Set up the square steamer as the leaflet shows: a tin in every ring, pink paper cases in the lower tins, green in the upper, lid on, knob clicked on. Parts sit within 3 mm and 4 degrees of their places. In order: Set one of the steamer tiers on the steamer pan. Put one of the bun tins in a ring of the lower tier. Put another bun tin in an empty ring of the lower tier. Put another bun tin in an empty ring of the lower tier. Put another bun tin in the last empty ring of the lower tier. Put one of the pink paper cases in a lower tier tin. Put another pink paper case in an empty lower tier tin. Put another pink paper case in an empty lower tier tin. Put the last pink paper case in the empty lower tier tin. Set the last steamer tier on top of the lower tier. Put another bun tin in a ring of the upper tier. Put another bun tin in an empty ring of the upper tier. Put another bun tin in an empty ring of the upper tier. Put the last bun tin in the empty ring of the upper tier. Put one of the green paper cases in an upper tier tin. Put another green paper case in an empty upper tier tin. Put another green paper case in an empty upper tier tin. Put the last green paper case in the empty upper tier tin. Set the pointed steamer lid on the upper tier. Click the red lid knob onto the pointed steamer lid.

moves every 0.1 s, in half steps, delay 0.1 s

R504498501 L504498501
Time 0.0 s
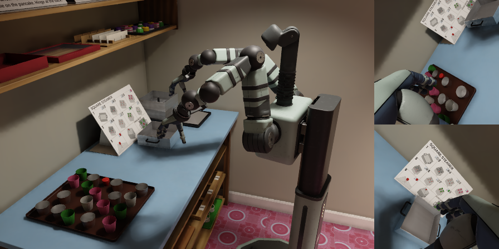C525 R489629616500600499416500555081t513490603i518589604m503590605r489590602e577581612 L486637518501600500583499444081t513510603i518411604m503411605r489410602e559565530

R504494501 L504494501
R504482501e498486499 L502482501e498484501
R504466499e498468501 L502466501e496466501
R504452499e498456499 L504452499e498454499
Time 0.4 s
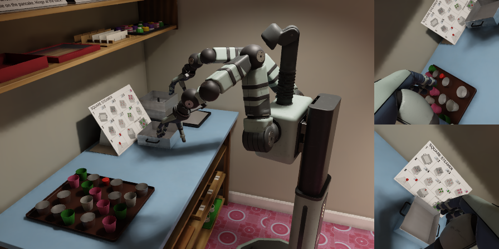C525 R489625616500600500416500555081t513490603i518589604m503590605r489590602e578577612 L486634518501600500583499444081t513510603i518411604m503411605r489410602e559562530

R504444501e497456495 L504442499e502454499
R504448501e497458495 L504446501e500456500
R502454501e496458499 L504452501e498458501
R502458501e498460501 L504458501e498458501
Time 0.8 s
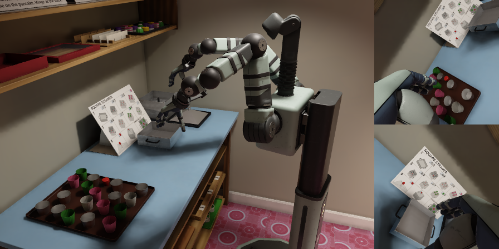C525 R489615616500600500416500555081t513490603i518589604m503590605r489590602e578568611 L486623518501600500583499444081t513510603i518411604m503411605r489410602e560552530

R502454501e498458499 L502454501e498456499
R504454501e498458499 L504454501e498456499
R504458499e498458501 L504458499e496458501
R506470500e498460508 L504470499e491458504
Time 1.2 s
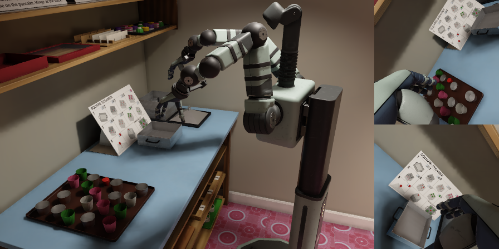C525 R489607616500600500416500555081t513490603i518589604m503590605r489590602e577561611 L486615518501600500583499444081t513510603i518411604m503411605r489410602e560545530

R504486501 L504486501
hold
hold
hold
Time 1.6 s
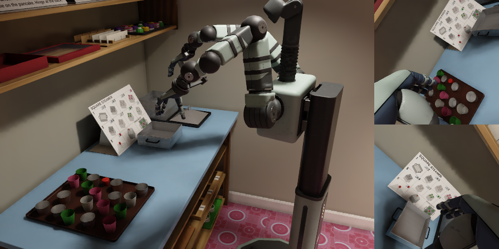C525 R489605616500600499416501555081t513490603i518589604m503590605r489590602e577556612 L486613518501600500583499444081t513510603i518411604m503411605r489410602e559540530

hold
R529490508
R553484519
R574478532
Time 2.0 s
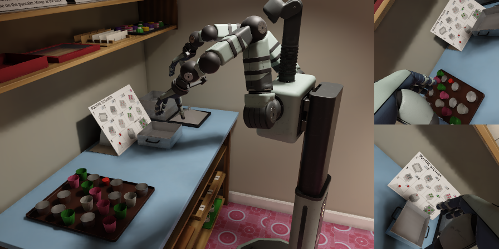C525 R492603617500600500416500555081t513490603i518589604m503590605r489590602e579555613 L486613518501600500583499444081t513510603i518411604m503411605r489410602e559540530

R589474536
R595470538
R596470536
R596472536
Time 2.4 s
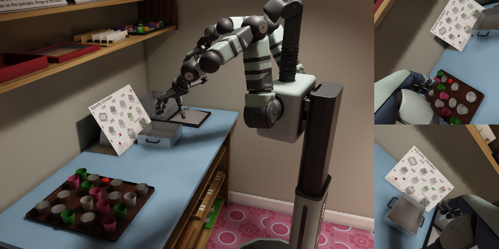C525 R512597626499600500416500554081t513490603i518589604m503590605r489590602e599547626 L486612518501600500583499444081t513510603i518411604m503411605r489410602e559540530

R593472537
R593470537
R595470538
R596472536498500499500e582508532
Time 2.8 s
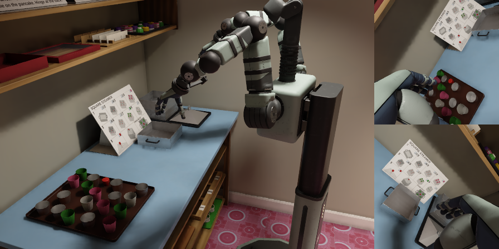C525 R531592634499600500416499554081t513490603i518589604m503590605r489590602e618545633 L486612518501600500583499444081t513510603i518411604m503411605r489410602e559540530

R594472535e577512529
R586472533e567516528
R579476529e551522531
R560482522501500498500e532524528
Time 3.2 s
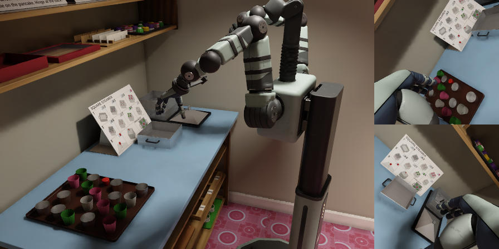C525 R549586642499600499416499554081t513490603i518589604m503590605r489590602e633549640 L486612518501600500583499444081t513510603i518411604m503411605r489410602e559540530

R543486517e519518520
R523492507e507508510
R508496500
hold
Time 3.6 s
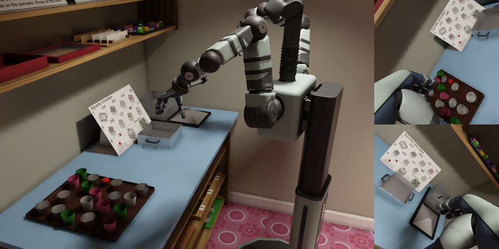C525 R555584644500600500416500554081t513490603i518589604m503590605r489590602e636552643 L486612518501600500583499444081t513510603i518411604m503411605r489410602e559540530

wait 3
R503498497
hold
R503498497
hold
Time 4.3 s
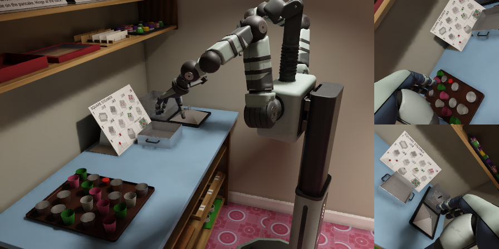C525 R555584644500600500416500555081t513490603i518589604m503590605r489590602e636552643 L486612518501600500583499444081t513510603i518411604m503411605r489410602e559540530

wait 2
Li501500500r500507501
Lm501500500r500532497
Li502500500m502500500r501553476
Lr502546460
Lr501522459
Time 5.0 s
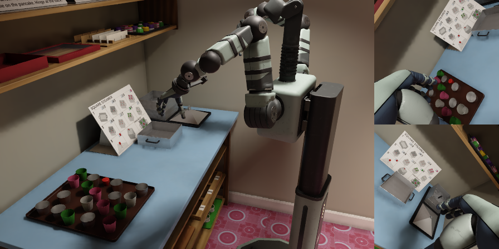C525 R555584644500600500416500555081t513490603i518589604m503590605r489590602e636552643 L486612518501600500583499444081t513510603i519411604m504411605r490444597e559540530

hold
hold
Lr500500497
L501500498
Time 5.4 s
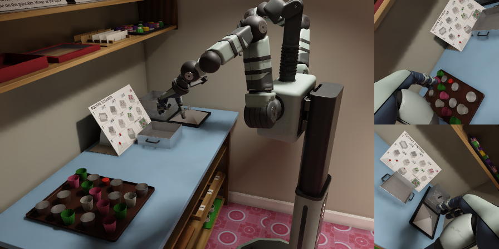C525 R555584644500600500416500555081t513490603i518589604m503590605r489590602e636552643 L486612518501600500583499444081t513511603i520411604m505411605r491466557e559540530

L498502493502500501500
L492508485504500501500
L484518475507498504500
L479528465509496505500
